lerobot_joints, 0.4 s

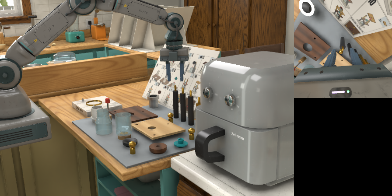R joints 13 47 -9 65 7 68 -71, 673 -193 1065, 1 -1 -100, 77 -64 1, 40. Torso joints 597. Base. Camera -154 -1482 1422, 46 85 -27, 87 -48 -5
{"j1.pos": 12.7, "j2.pos": 46.7, "j3.pos": -8.8, "j4.pos": 65.1, "j5.pos": 6.5, "j6.pos": 68.1, "j7.pos": -71.4, "grip.pos": 36, "t1.pos": 597.3, "forward.pos": 0.0, "left.pos": 0.0, "turn_left.pos": 0.0}

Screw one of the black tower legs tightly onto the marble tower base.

{"j1.pos": 13.1, "j2.pos": 50.0, "j3.pos": -8.1, "j4.pos": 69.7, "j5.pos": 6.7, "j6.pos": 60.3, "j7.pos": -71.8, "grip.pos": 36, "t1.pos": 597.4, "forward.pos": 0.0, "left.pos": 0.0, "turn_left.pos": 0.0}
